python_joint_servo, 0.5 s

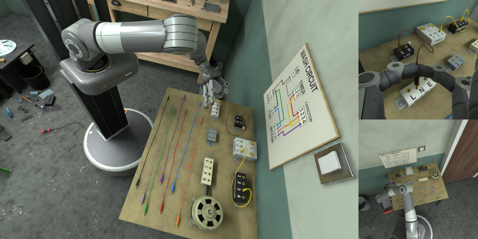R joints -23 69 53 109 100 -126 93, 520 418 120, 91 -14 -39, -13 -99 7, 0, tips 0 -11 159, 30 108 170, 0 7 161, -30 104 173. Torso joints 771. Base. Camera 706 -200 760, -31 45 -84, 71 70 11
arm.servo_j([-0.398, 1.201, 0.932, 1.897, 1.747, -2.198, 1.615])
arm.gripper.move(0.000)
arm.move_thumb(0.000, -0.011, 0.159)
arm.move_index(0.030, 0.108, 0.170)
arm.move_middle(0.000, 0.007, 0.161)
arm.move_ring(-0.030, 0.104, 0.173)
torso.move(0.771)
base.move(0.000, 0.000, 0.000)

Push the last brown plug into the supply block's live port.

arm.servo_j([-0.546, 1.284, 0.762, 1.775, 1.738, -2.292, 1.774])
arm.move_thumb(0.000, 0.000, 0.151)
arm.move_middle(0.000, -0.013, 0.148)
arm.move_ring(-0.030, 0.108, 0.170)
